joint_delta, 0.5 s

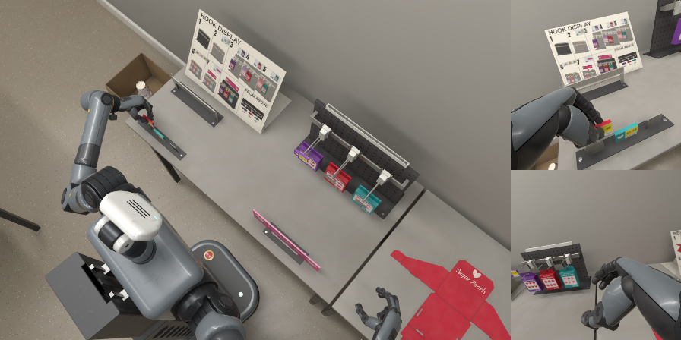R joints 26 129 -64 104 -154 -45 -53, 419 -452 301, 17 72 -67, 98 -16 7, 53, tips 16 12 124, 27 82 124, 6 82 125, -13 40 66. L joints -27 27 44 103 77 -77 -24, 301 552 85, 6 -41 -91, -99 -12 -1, 2, tips 17 -36 124, 24 -55 125, 6 -55 124, -13 -40 60. Torso joints 695. Base. Camera 176 -340 1584, 19 29 -94, 76 -65 -5

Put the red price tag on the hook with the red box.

R500500500499500500500501t500500500i500500500m500500500r500500500 L538489392619431492666498t502486495i499509497m500505498r500499497 B500500500
